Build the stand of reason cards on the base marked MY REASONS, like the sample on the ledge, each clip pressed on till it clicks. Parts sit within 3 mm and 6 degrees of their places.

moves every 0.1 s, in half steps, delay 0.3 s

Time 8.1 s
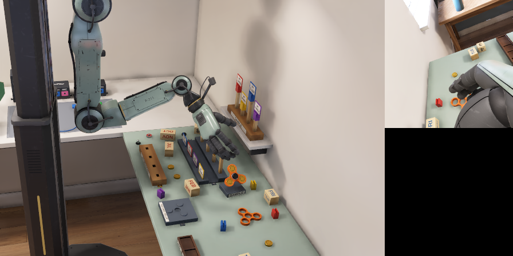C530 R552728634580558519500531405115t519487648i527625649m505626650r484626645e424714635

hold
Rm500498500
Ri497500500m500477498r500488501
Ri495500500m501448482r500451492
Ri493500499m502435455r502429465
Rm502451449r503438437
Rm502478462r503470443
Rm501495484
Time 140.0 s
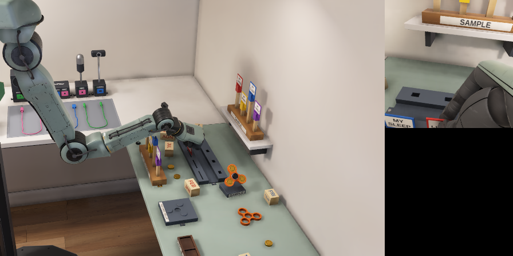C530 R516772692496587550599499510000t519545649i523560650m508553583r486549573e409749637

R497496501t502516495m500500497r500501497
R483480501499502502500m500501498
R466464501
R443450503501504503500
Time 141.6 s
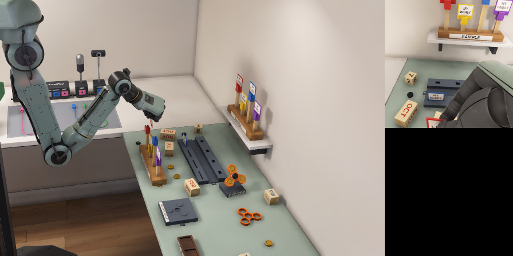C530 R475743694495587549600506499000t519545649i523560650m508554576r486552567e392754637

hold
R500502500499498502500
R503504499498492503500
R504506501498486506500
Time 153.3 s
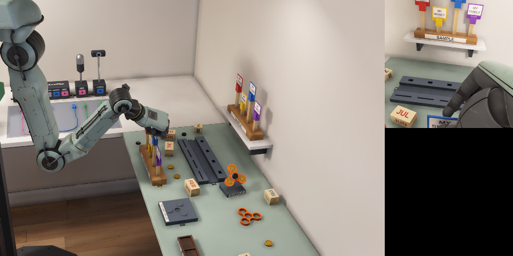C530 R481743663497588548600500507004t519540648i521573650m508553588r486548580e391754629

hold
hold
hold
R500498500
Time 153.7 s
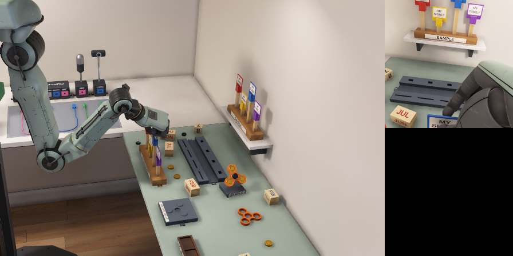C530 R481743663497588548600500507004t519540648i521573650m508553590r486549580e391754629

R501494496t500498500i500502500
R500486493
R501476488
R502468482t500499500
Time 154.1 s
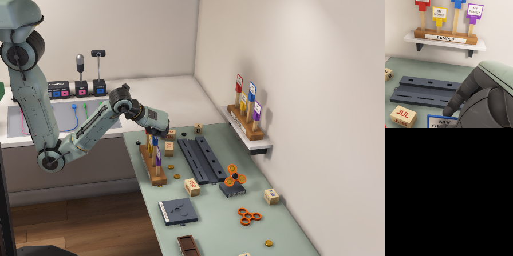C530 R481742663497588548600500507004t519540648i521573650m508553590r486549580e391754629

R503462478t500496500i499504500
R502456475499500497500t501492500i499507499
R499442468501500491500t500490500i498510499
R499430461503498488500t500489500i499512500
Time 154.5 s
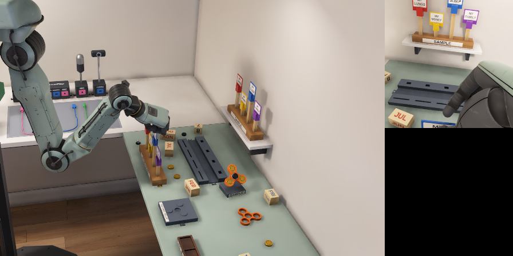C530 R481737659497588548600500506006t519538648i521574650m508553590r486549580e396753629

R501426460504500486500t500488500i499512500
R502430461503500488500t500488500i499512500
R501444469502500489500t501488500i500511500
R500462478502500494500t500488500i500511500
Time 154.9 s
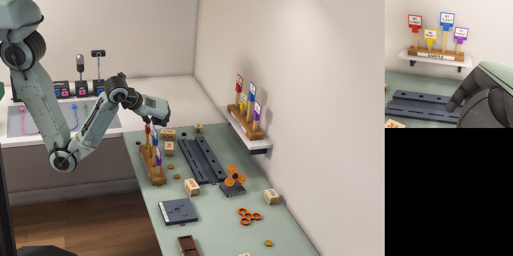C530 R482723652503587549599492507023t519527649i520586650m508553590r486549580e404751625

R499480490t500488500i500511500
Rt500488500i500511500
Rt500489500i500511500
Rt500489500i500511500
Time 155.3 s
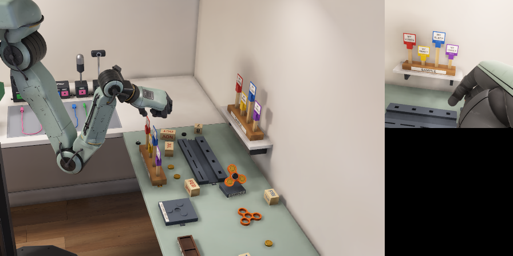C530 R482712646509586551599486506045t519512649i519600650m508553590r486549580e412748620

Rt500489500i500511500
Rt500489499i500511499
Rt500491499i500508499
hold
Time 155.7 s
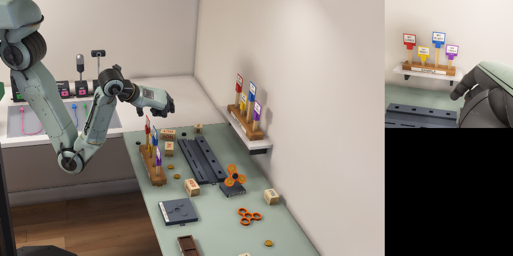C530 R482712646509586551599486506067t519498649i519615650m508553590r486549580e413747620

hold
hold
hold
hold
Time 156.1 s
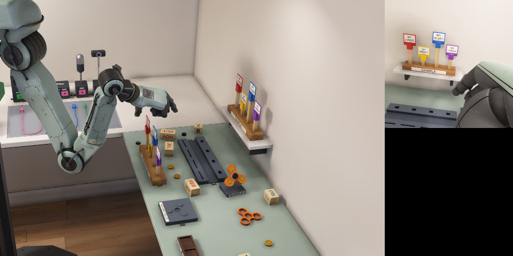C530 R482712646509586551599486506082t519487648i519624648m508553590r486549580e413747620

hold
hold
hold
hold
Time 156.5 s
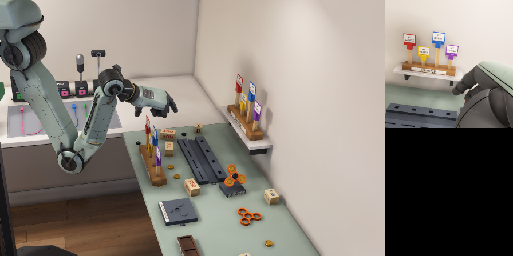C530 R482712646509586551599486506082t519487648i519625648m508553590r486549580e413747620

hold
hold
hold
hold
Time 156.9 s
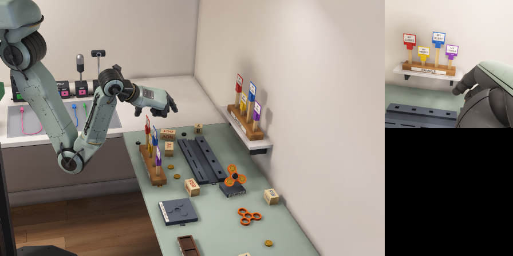C530 R482712646509586551599486506082t519487648i519625648m508553590r486549580e413747620

done
